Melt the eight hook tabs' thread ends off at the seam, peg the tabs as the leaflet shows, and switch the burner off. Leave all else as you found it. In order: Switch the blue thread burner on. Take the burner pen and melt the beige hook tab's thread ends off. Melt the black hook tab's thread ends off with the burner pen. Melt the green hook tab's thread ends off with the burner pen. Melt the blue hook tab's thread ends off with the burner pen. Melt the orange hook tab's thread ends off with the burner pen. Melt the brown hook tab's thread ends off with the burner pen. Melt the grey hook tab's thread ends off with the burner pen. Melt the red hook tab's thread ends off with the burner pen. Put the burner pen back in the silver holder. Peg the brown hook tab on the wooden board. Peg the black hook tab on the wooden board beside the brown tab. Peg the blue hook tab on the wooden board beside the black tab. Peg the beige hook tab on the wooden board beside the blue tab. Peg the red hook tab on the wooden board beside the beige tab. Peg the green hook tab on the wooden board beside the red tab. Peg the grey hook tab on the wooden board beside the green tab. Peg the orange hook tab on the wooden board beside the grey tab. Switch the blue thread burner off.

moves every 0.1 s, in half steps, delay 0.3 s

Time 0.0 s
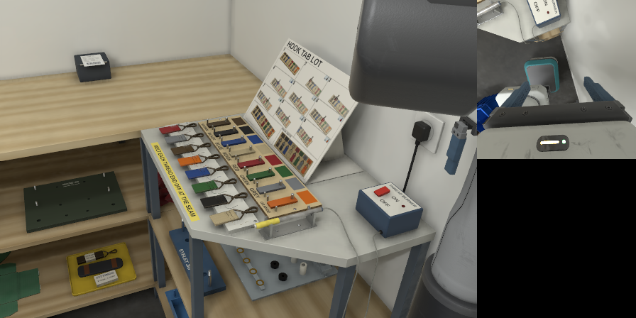C532 R612612426500600501599499516110e570544344

hold
B500500502
B501500508
B503500518
B504500530
R498500501 B505500542
B506501554
R498500501 B507501565
B508501574
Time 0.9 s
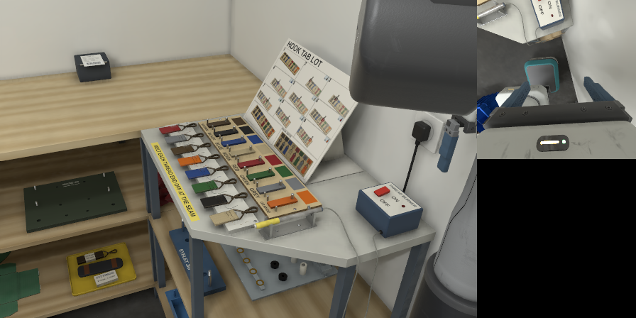C532 R607612429500600501598500521110e569544345

R500500500 B509501581
R498500501 B510502591
B510502598
B511502604
B512503609
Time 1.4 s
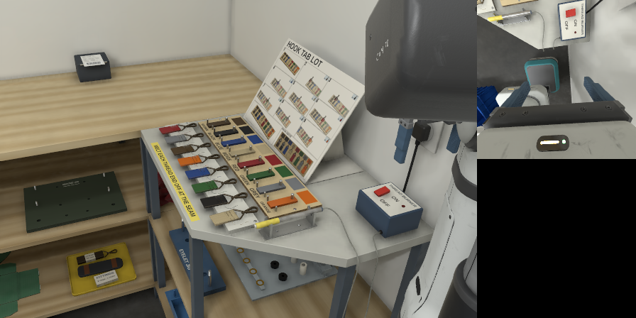C532 R585612438500600501592499539110e564544349

R494500500500498500500 B512502613
B511502615
B513506612
B511504608
B511503607
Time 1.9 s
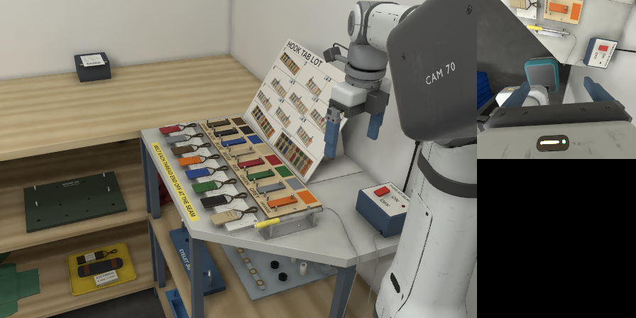C532 R550612444499600501575500566110e556544352

B513508599
B510504589
B508503587
R507498501 B509509577
R487502495 B507506571
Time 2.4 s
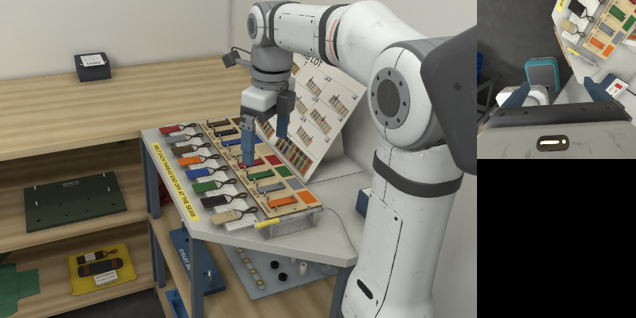C532 R511612437500600501550499587110e548544353

B507506567
B509510556
B507508548
R507500506 B506508542
R503500501500502500500 B504509533
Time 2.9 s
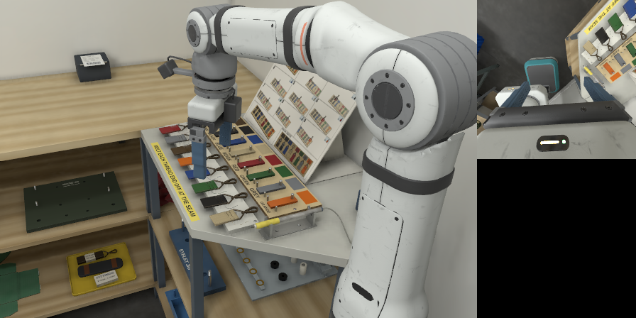C532 R487612425500600501530499596110e542544351

R497500497 B502509523
B500509515
R503500501 B501509507
R500500500 B504509503
R499500503 B508509496
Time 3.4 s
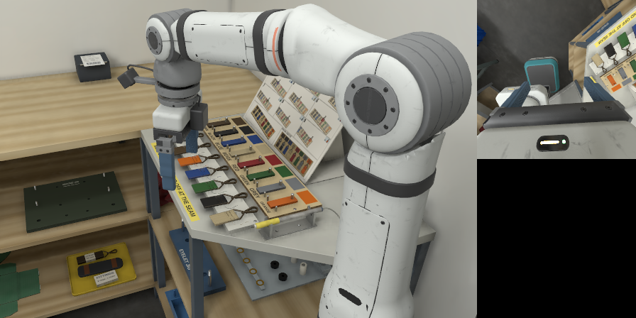C532 R479612421500600501522499598110e539544351

B513509489
B518508481
B522508472
B526507464
B530506456
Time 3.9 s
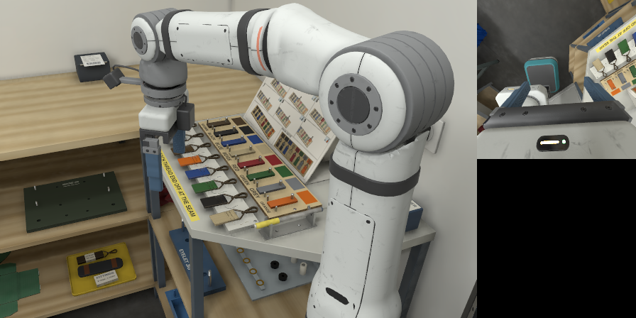C532 R470612421500600501520499598110e532544352

B534505448
R501500502 B538503443
B542502438
B545501436
B548499434
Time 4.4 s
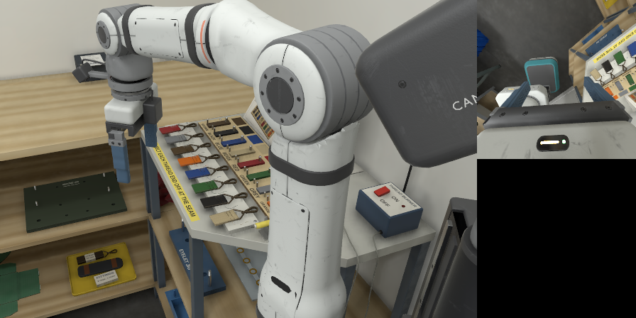C532 R455612429500600501525499597110e515544356

B551497432
R499502503 B553496435
B555495436
B557494437
B558493439
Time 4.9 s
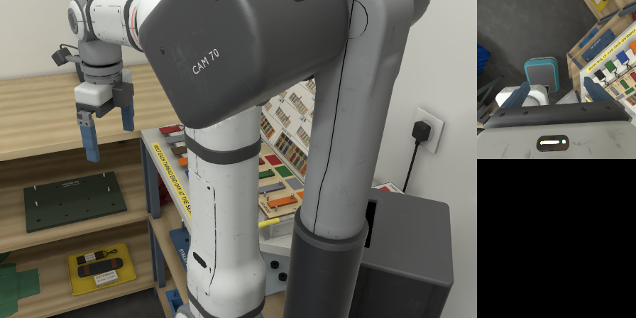C532 R441612444500600501535499594110e491544366

B558492442
B558491444
B557490450
B556490455
B555490462
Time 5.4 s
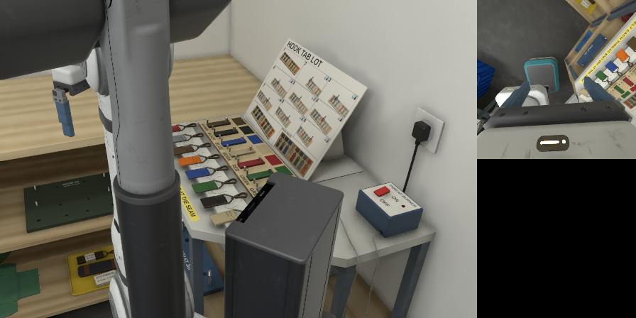C532 R427612466500600501549499587110e464544382

R500500500 B555489470
B552490476
B549490480
B547490482
R498500501 B544490483
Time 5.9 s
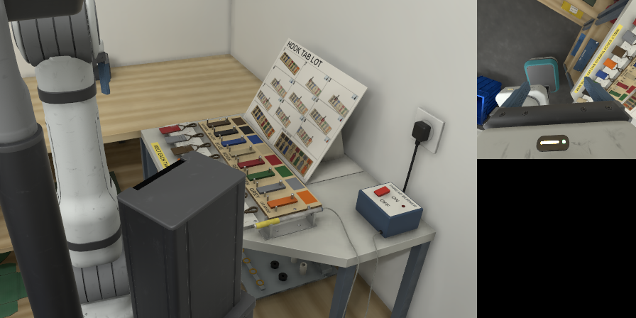C532 R417612489500600501562499578110e440544400

B541490484
B537490486
B533490489
B529490491
B525490494
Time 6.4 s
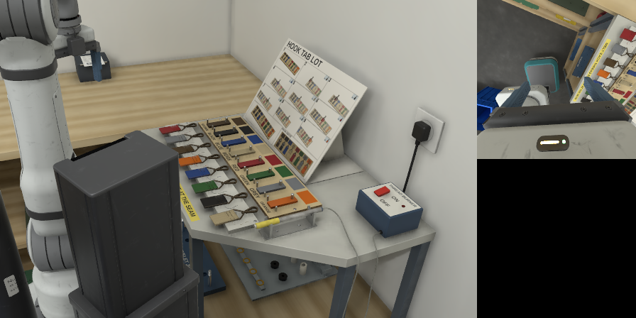C532 R407612508500600501569499572110e423544417

B520490497
B516489501
B511489505
R500500500 B506489508
hold
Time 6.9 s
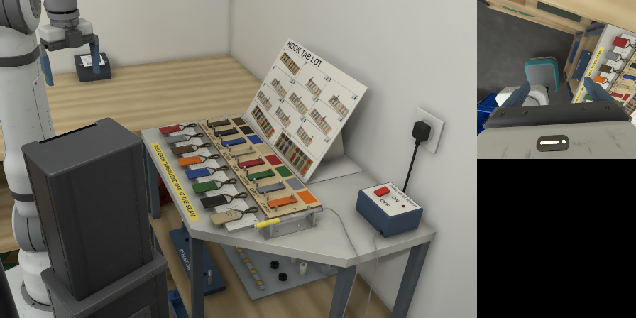C532 R404612519500600501573499568110e414544427

hold
hold
hold
hold
hold
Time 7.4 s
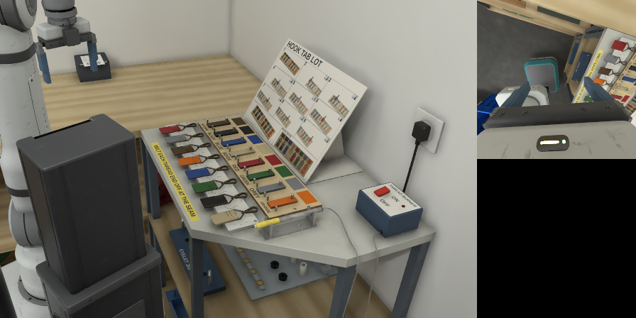C532 R402612520500600501573499568110e412544429

R524504495502506499460 B500500500
R549510488504514498460
R574516485506522500460
R597518477508528499460
R603520477508530499460
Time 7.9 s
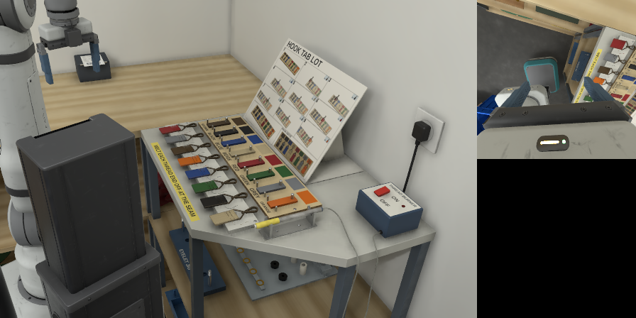C532 R406614520501600502576498565102e412544427

R604522479507532497460
R605522476507532497460
R605522476509530496460
R605522476509530496460
R605520476507532497460
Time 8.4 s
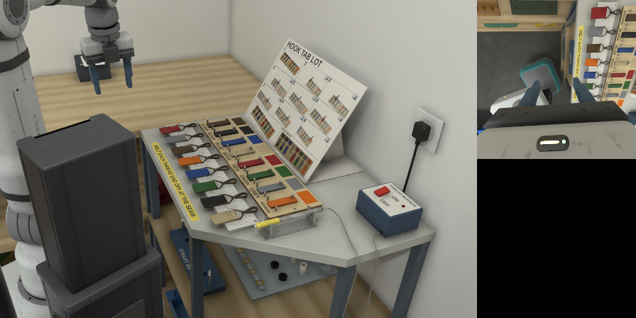C532 R434619513503600509591494541057e411544420

R606522478507532497461
R606522478507532497500
R607522475507530497500
R607522475508530494500
R607522477508532494500
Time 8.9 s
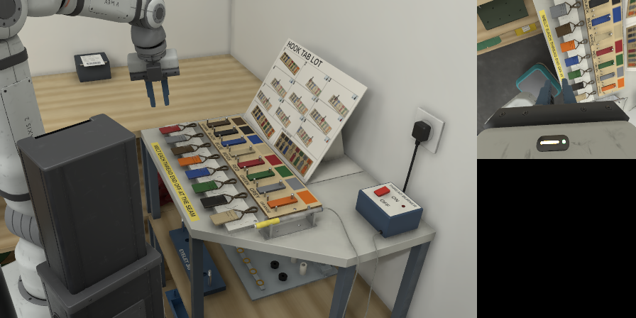C532 R462625507507599515599491512012e410544423

R606522478507532497500
R607522477507532497500
R607522475507532497500
R605522476507532497500
R607522477507530497500
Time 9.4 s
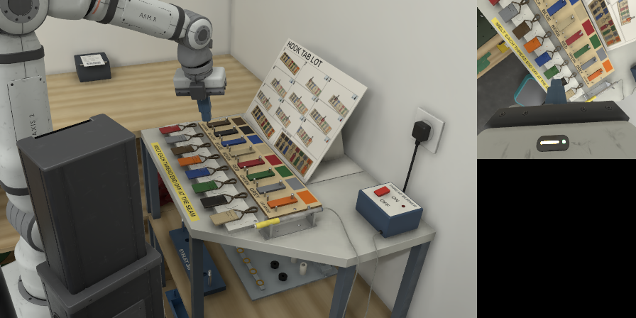C532 R491631501515597520598489482000e417544431

R607522477509530496500
R607522475509532496500
R607522475507532497500
R607524475507532497500
R607524475507532497500
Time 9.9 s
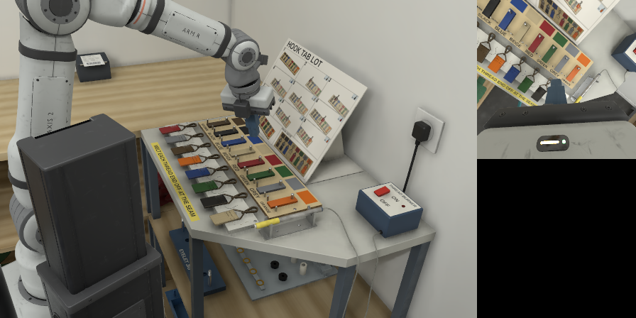C532 R519637494522595522588490454000e432547438

R607522475507532497500
R607522477509530496500
R607522477509530496500
R605522476507532497500
R605524476507532497500
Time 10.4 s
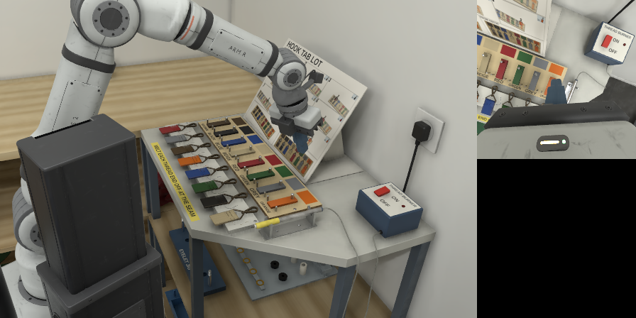C532 R551644487531593522569494428000e452554443

R607524477507532497500
R606524480507530497500
R604530489507524497500
R596534501506518498500
R576530510504510498500
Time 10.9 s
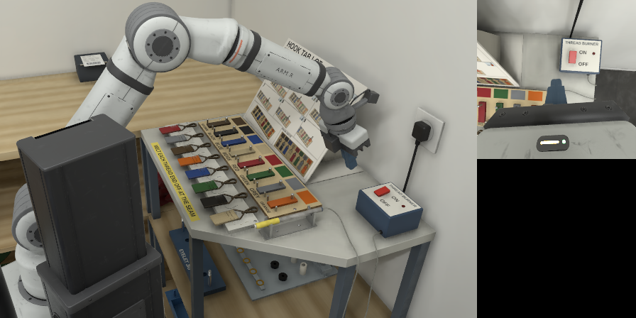C532 R577649481537591518548498412000e472566445

R549522514501504497500
R524512512
hold
hold
hold
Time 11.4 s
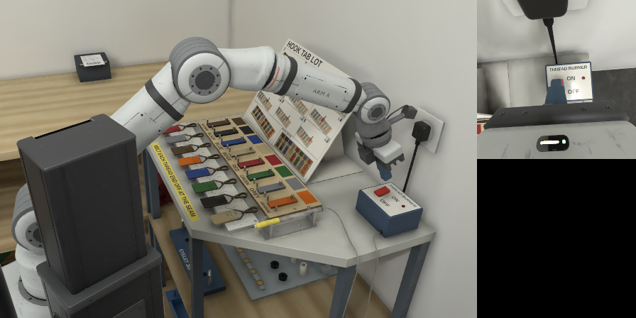C532 R595656483540590517540500408000e485579448

hold
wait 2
R507514501
R513528501
R513528501
R504518500
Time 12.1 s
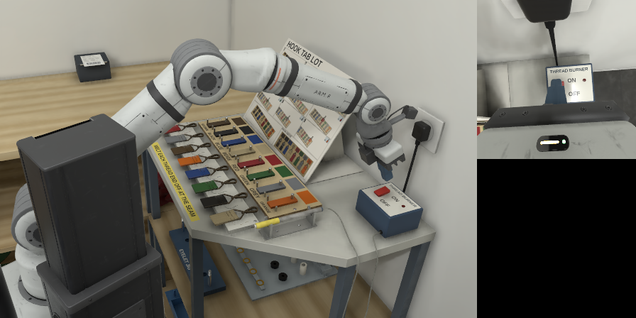C532 R595656483540590517540500408000e486580448

R500516500
R500516500
R500512500
R498504501
hold
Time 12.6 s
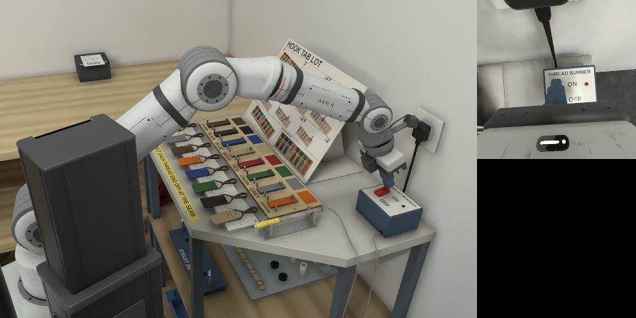C532 R597663483540590517540500408000e488583449

hold
R493482499
R485460495499500503534
R472442490497500508500
R460448486495500513500
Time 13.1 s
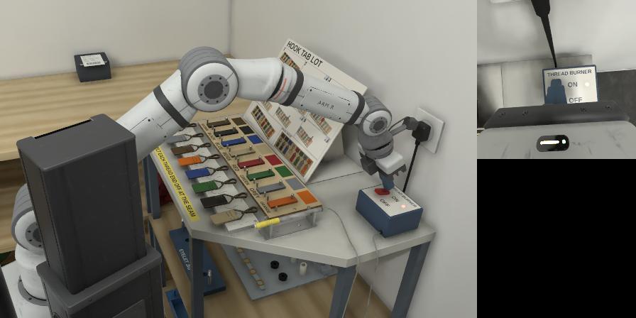C532 R596660483540590517540500408000e488582448

R451472486491500521500
R444496486488500529500
R442512485486500534500
R439514482484500535500
R439514482486500534500
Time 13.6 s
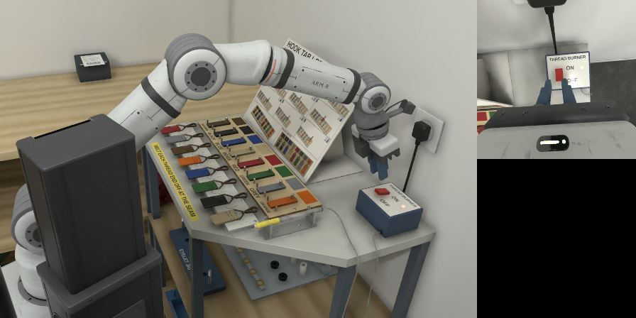C532 R583652479523597510540500408033e483576447

R439514484486500534500
R439514484486500534500
R437512485486500534500
R437512483486500534500
R437512483484500535500
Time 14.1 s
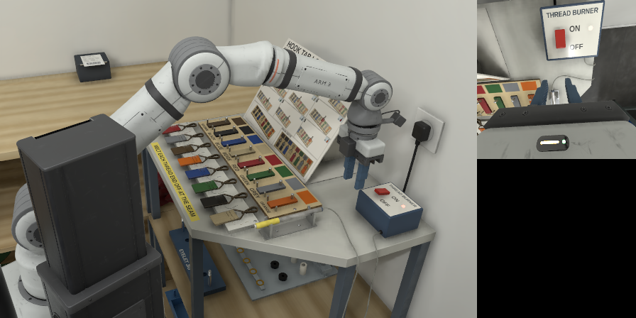C532 R567656474492600497539500408034e485579449

R439510484484500535500
R439510484486500534500
R439510484486500534500
R439508484486500534500
R442508485486500534500
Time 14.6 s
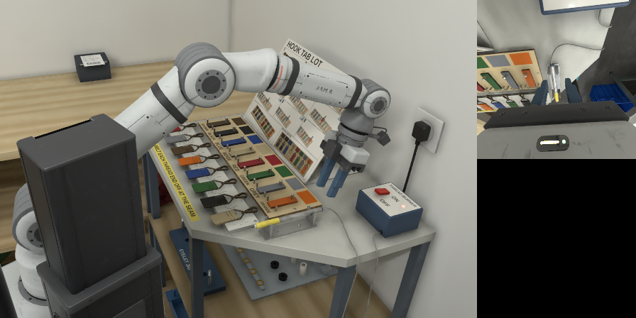C532 R552659470465592485539500408034e487582451

R444510484486500534500
R448520485487500531500
R451528486490500524500
R460534488495500513500
R473532492
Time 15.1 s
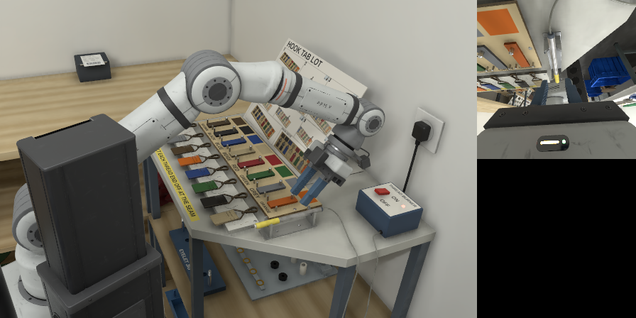C532 R535663465438573473539500408034e490587453

R488522496
hold
R500500500
hold
hold
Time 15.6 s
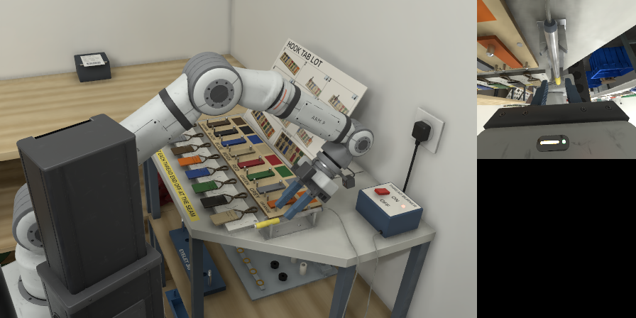C532 R530669463435571472539500408034e490587453

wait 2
R500514500
R499528498
R498534496
R498528496500498500500
R499516498
hold
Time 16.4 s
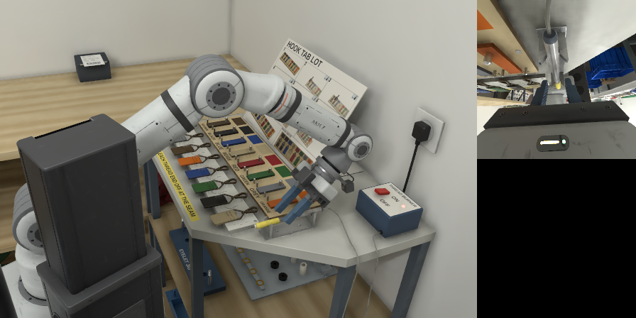C532 R530674463435571472539500408034e491589454

hold
R500500500500500500466
hold
hold
hold
hold
